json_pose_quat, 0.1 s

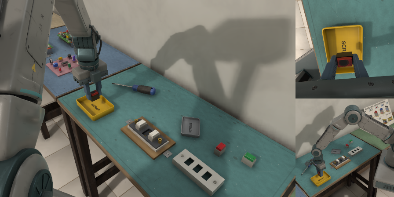R 580 205 68, 1 0 -100, 88 -47 1, 33. Base. Camera -13 -214 589, 75 26 -61, 34 -94 2
{"arm": {"position": [0.580, 0.205, 0.068], "rotation": [0.002, 0.858, 0.514, 0.006], "gripper": 0.033}, "base": [0.000, 0.000, 0.000]}

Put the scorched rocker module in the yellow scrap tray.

{"arm": {"position": [0.580, 0.205, 0.061], "gripper": 0.023}}
